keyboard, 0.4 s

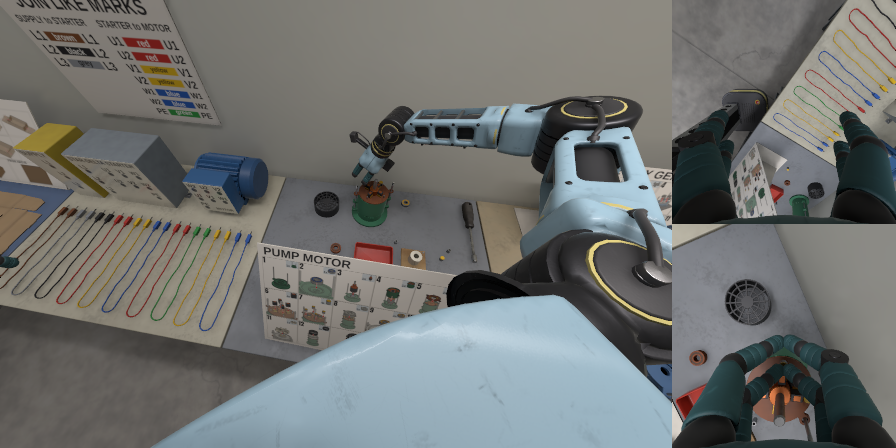R 81 532 520, -27 94 21, 54 -3 84, 0, tips 18 -6 131, 19 6 132, -19 6 131, -19 -7 131. L -495 331 75, 0 100 0, -44 0 90, 112, tips 19 66 131, 19 -66 131, -19 -66 131, -19 66 131. Base. Head -26 57. Camera 684, 0 84 54, 100 0 0

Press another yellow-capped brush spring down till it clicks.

R> a1 f4 index 0 1 1 middle 0 -1 0
